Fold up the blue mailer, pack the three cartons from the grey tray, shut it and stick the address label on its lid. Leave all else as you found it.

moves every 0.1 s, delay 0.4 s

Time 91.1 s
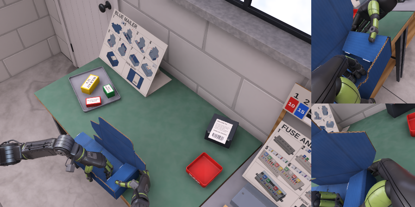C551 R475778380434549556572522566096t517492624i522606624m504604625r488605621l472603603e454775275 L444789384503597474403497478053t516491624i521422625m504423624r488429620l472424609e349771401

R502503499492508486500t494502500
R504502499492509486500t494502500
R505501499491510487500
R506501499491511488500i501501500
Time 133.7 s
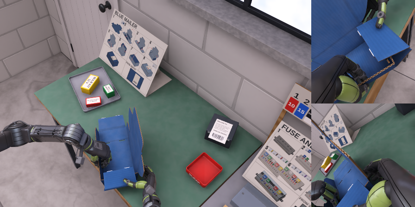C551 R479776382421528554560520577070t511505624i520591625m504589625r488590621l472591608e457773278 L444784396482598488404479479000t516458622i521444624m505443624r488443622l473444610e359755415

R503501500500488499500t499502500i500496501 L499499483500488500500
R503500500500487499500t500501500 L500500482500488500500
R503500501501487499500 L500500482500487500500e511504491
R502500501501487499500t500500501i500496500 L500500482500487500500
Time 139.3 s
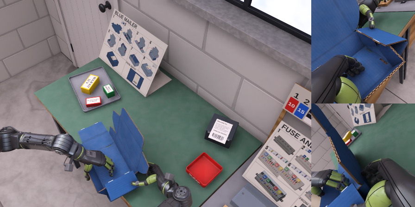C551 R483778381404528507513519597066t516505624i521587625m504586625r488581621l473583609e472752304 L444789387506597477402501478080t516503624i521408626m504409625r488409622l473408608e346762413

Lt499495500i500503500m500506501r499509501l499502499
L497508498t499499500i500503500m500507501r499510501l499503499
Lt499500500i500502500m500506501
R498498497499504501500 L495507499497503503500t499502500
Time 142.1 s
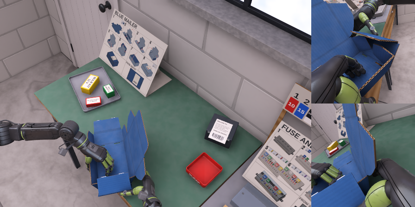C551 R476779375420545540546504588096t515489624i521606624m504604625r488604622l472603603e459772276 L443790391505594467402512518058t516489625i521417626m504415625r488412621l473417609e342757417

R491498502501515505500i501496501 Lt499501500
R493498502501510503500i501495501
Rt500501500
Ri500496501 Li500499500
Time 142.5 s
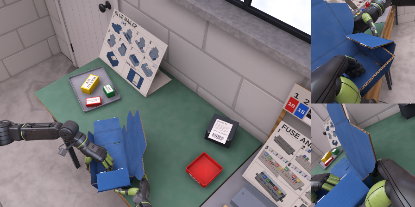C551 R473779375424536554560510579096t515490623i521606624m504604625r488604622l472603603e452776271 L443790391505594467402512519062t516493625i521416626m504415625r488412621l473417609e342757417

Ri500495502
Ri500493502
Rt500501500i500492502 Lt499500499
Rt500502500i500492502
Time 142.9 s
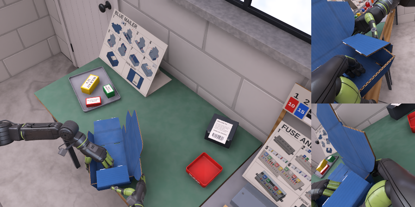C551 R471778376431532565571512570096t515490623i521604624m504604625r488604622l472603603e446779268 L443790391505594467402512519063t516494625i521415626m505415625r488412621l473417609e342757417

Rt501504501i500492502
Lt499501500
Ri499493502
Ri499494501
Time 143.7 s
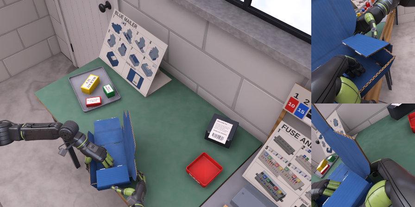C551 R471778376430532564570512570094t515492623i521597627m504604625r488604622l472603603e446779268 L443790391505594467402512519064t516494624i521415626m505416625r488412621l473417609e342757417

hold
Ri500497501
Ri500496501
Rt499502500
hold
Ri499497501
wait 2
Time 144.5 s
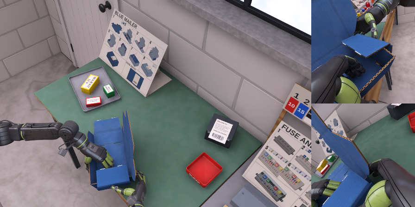C551 R471778376430532564570512570092t516492624i521595627m504604625r488604622l472603603e446779268 L443790391505594467402512519065t516495624i521415626m505416625r488412621l473417609e342757417

Ri500498500
Ri500499500
Ri500501499
hold
Ri500501500
Rt500501500
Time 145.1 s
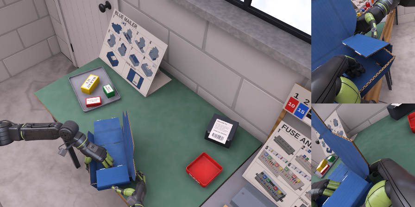C551 R471778376431532564570512570092t515493623i520595627m504604625r488604622l472603603e446779268 L443790391505594467402512519065t516495624i521415626m505416625r488412621l473417609e342757417

Ri501498500
hold
Rt501501500i501498500
Ri500498501
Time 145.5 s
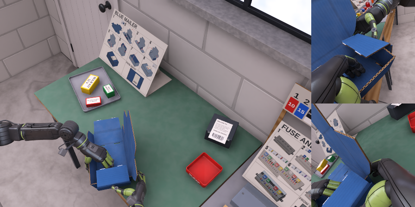C551 R471778376430532564570512570093t515493623i520598626m504604625r488604622l472603603e446779268 L443790391505594467402512519065t516495624i521415626m505416625r488412621l473417609e342757417

Ri500496502
hold
Ri500495501
Ri500497500
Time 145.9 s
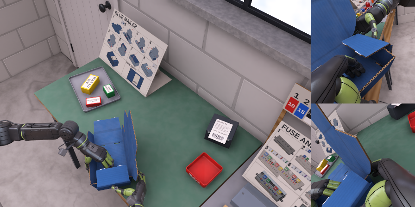C551 R471778376430532564570512570093t515493623i521599626m504604625r488604622l472603603e446779268 L443790391505594467402512519065t516495624i521415626m505416625r488412621l473417609e342757417

Ri500499500
hold
hold
Rt500501501
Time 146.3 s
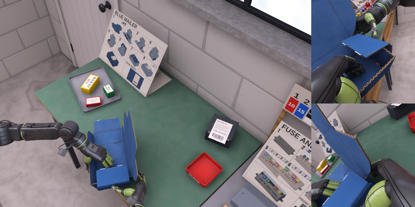C551 R471778376431532564570512570092t516494623i521597627m504604625r488604622l472603603e446779268 L443790391505594467402512519065t516495624i521415626m505416625r488412621l473417609e342757417

hold
Rt500501500i501499500
hold
hold
hold
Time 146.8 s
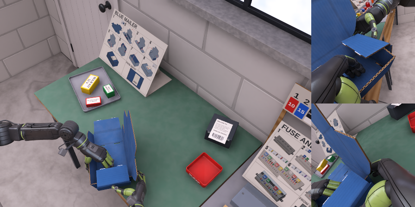C551 R471778376430532564570512570092t516494624i521598626m504604625r488604622l472603603e446779268 L443790391505594467402512519065t516495624i521415626m505416625r488412621l473417609e342757417

hold
Ri500498501
hold
Ri500497501
Rt499501501i500497500
Ri500499500
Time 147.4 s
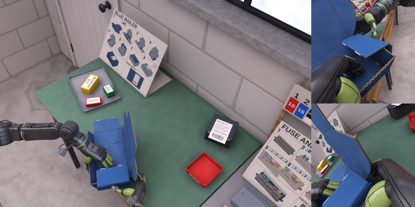C551 R471778376430532564570512570092t516494623i521599626m504604625r488604622l472603603e446779268 L443790391505594467402512519065t516495624i521415626m505416625r488412621l473417609e342757417

hold
Rt500501500
Ri500499500
hold
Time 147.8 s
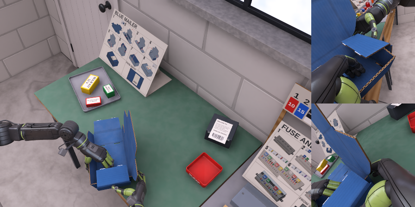C551 R471778376431532564570512570092t515494624i521598626m504604625r488604622l472603603e446779268 L443790391505594467402512519065t516495624i521415626m505416625r488412621l473417609e342757417

hold
Ri500498500
hold
Ri500497501
Ri500496501
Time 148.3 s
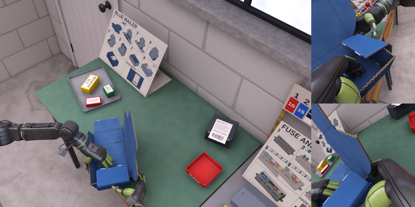C551 R471778376430532564570512570092t515494624i521599626m504604625r488604622l472603603e446779268 L443790391505594467402512519065t516495624i521415626m505416625r488412621l473417609e342757417

Ri500495501
Ri500495501
Ri500495501
Ri500495501
Ri500494501
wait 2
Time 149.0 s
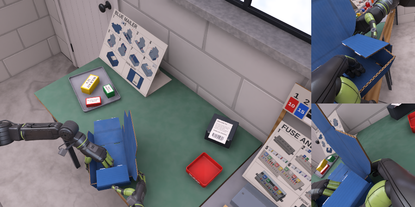C551 R471778376430532564570512570092t515494624i521598626m504604625r488604622l472603603e446779268 L443790391505594467402512519065t516495624i521415626m505416625r488412621l473417609e342757417

Ri500494501
hold
Ri500494502
Ri500494501
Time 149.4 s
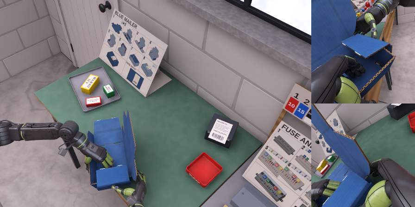C551 R471778376430532564570512570091t515494624i521596626m504604625r488604622l472603603e446779268 L443790391505594467402512519065t516495624i521415626m505416625r488412621l473417609e342757417

hold
Rt501501500i500496500
Ri500498500
Ri500499500
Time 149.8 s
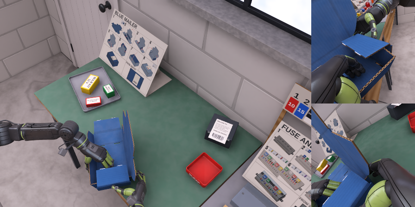C551 R471778376430532564570512570091t515494624i521595627m504604625r488604622l472603603e446779268 L443790391505594467402512519065t516495624i521415626m505416625r488412621l473417609e342757417

hold
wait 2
Ri500497501
hold
Ri500498501
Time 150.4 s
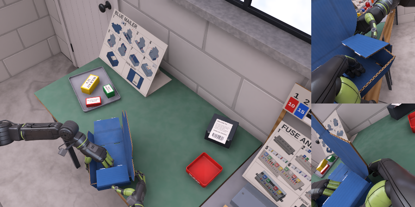C551 R471778376430532564570512570090t516494624i521595627m504604625r488604622l472603603e446779268 L443790391505594467402512519065t516495624i521415626m505416625r488412621l473417609e342757417

Ri500498500
Ri500499500
Rt499500500i500500499
hold
Ri500501500
Ri500498501
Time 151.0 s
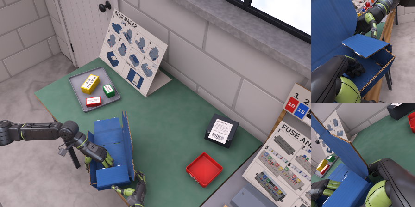C551 R471778376431532564570512570090t516494624i521594627m504604625r488604622l472603603e446779268 L443790391505594467402512519065t516495624i521415626m505416625r488412621l473417609e342757417

Ri500497501
Ri500497501
hold
Ri500498500
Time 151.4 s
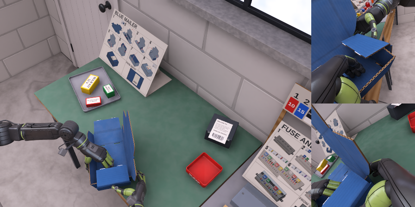C551 R471778376430532564570512570091t515494624i521596626m504604625r488604622l472603603e446779268 L443790391505594467402512519065t516495624i521415626m505416625r488412621l473417609e342757417

hold
Ri500499500
Rt501500500
hold
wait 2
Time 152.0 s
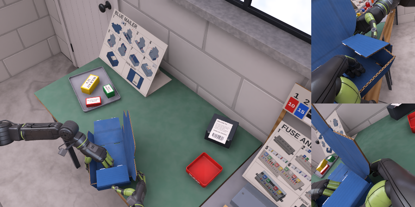C551 R471778376431532564570512570091t515494624i521596626m504604625r488604622l472603603e446779268 L443790391505594467402512519065t516495624i521415626m505416625r488412621l473417609e342757417

hold
hold
Ri501498500
hold
hold
Ri500498501
Ri500497501
hold
hold
Rt501501500
hold
Ri500498500
Rt501500500
hold
hold
Rt501500500i500497501
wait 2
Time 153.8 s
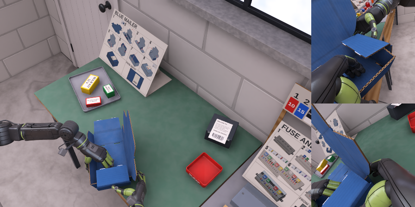C551 R471778376430532564570512570091t516494623i521597626m504604625r488604622l472603603e446779268 L443790391505594467402512519065t516495624i521415626m505416625r488413621l473417609e342757417

Rt502501500
hold
hold
Rt501500500
hold
Ri500498500
hold
hold
hold
Rt499500500
Ri500497501
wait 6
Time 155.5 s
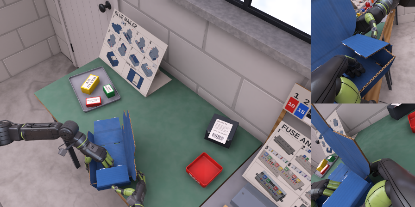C551 R471778376430532564570512570091t517494623i521596627m504604625r488604622l472603603e446779268 L443790391505594467402512519065t516495624i521415626m505416625r488413621l473417609e342757417

Ri500498500
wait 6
Ri501497501
hold
Ri500496501
hold
hold
Ri500497500
hold
Ri500498500
Ri500497501
Ri500496501
hold
hold
Ri500497501
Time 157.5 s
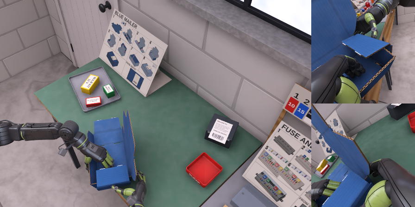C551 R471778376430532564570512570091t517493623i521596627m504604625r488604622l472603603e446779268 L443790391505594467402512519065t516495624i521415626m505416625r488413621l473417609e342757417

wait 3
Ri501498500
Ri501499500
Ri501500500
hold
Ri500500499
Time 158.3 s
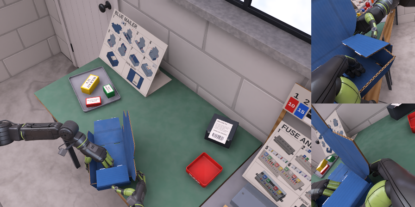C551 R471778376431532564570512570091t517493623i521596627m504604625r488604622l472603603e446779268 L443790391505594467402512519065t516495624i521415626m505416625r488413621l473417609e342757417

hold
hold
Ri500498501
Ri500495502
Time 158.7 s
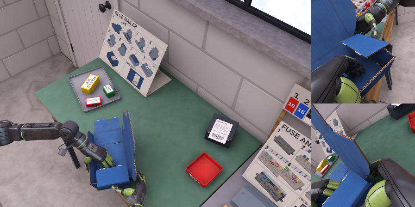C551 R471778376430532564570512570092t517493623i521597627m504604625r488604622l472603603e446779268 L443790391505594467402512519065t516495624i521415626m505416625r488413621l473417609e342757417

Rt499501500i500494502
Ri500496501
hold
hold
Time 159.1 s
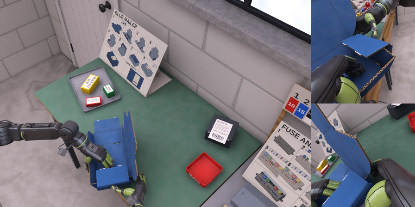C551 R471778376430532564570512570092t517494623i521598626m504604625r488604622l472603603e446779268 L443790391505594467402512519065t516495624i521415626m505416625r488413621l473417609e342757417

Ri500498500
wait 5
Ri500497501
hold
Ri500496501
hold
hold
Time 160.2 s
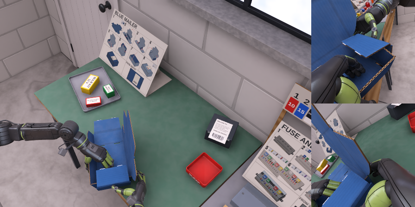C551 R471778376430532564570512570091t516494623i521597626m504604625r488604622l472603603e446779268 L443790391505594467402512519065t516495624i521415626m505416625r488413621l473417609e342757417

hold
Ri500497500
Ri500498500
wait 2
Ri499497501
Ri499496501
hold
L496509499
hold
Ri500497501
hold
Ri501497500
Ri501498500
Ri501499500
hold
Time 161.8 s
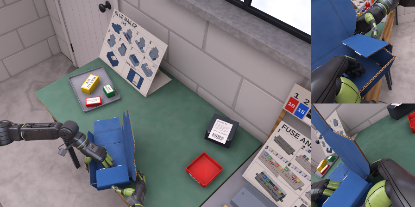C551 R471778376431532564570512570091t516494623i520596627m504604625r488604622l472603603e446779268 L443790391505594467402512519065t516495624i521415626m505416625r488413621l473417609e342757417

hold
hold
Rt501500500
hold
hold
Ri500499500
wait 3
Rt500501500i500498500
hold
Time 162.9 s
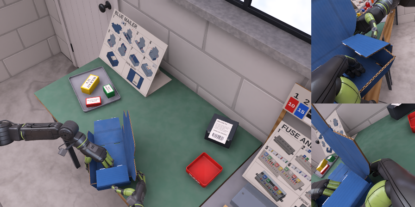C551 R471778376430532564570512570092t517494623i521597627m504604625r488604622l472603603e446779268 L443790391505594467402512519065t516495624i521415626m505416625r488413621l473417609e342757417

Ri499497501
Ri499496501
hold
Ri500496501
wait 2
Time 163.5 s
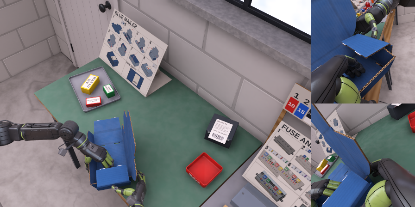C551 R471778376430532564570512570091t517494623i520597626m504604625r488604622l472603603e446779268 L443790391505594467402512519065t516495624i521415626m505416625r488413621l473417609e342757417

hold
Ri501497500
Ri501498500
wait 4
Ri500497501
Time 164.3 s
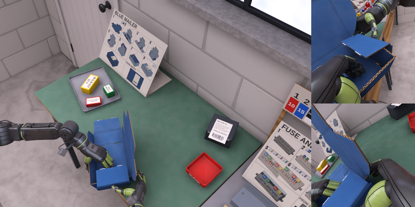C551 R471778376431532564570512570091t517494623i521596627m504604625r488604622l472603603e446779268 L443790391505594467402512519065t516495624i521415626m505416625r488413621l473417609e342757417

hold
Rt499500500
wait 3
Ri500498500
hold
Ri500499500
hold
hold
R503499497i500498500
R506499494t500501500i500497501
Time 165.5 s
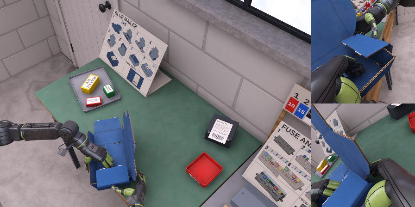C551 R471778376431532564570512570091t516494623i521596627m504604625r488604622l472603603e446779268 L443790391505594467402512519065t516495624i521415626m505416625r488413621l473417609e342757417

R508499492
R508499493
R505499495t500498501
Rt499496501
Ri500499500
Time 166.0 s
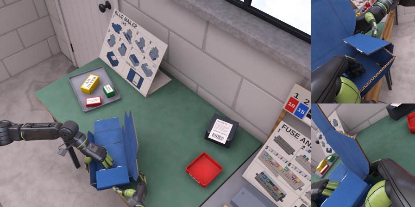C551 R472778375430532564570512570091t516494623i521597626m504604625r488604622l472603603e446779267 L443790391505594467402512519065t516495624i521415626m505416625r488413621l473417609e342757417

Ri501500500
Ri500501500
hold
R496500501500502498500t500499500i500502499m500501500r500501500l500501500 L496508499
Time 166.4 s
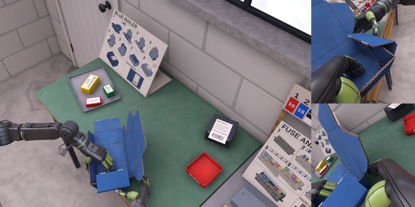C551 R475778373430532564570512570093t516492624i521596627m504604625r488604622l472603603e447778266 L443790391505594467402512519065t516495624i521415626m505416625r488413621l473417609e342757417

R490500503499503496500i501502499 L497507499
R484501504499504495500t500498499i501504498m500503500r500503500l500501499 L498505500
R482500505499505495500m500502500r500502500 L498503500
R486500504499503496500 L498503499499500504500
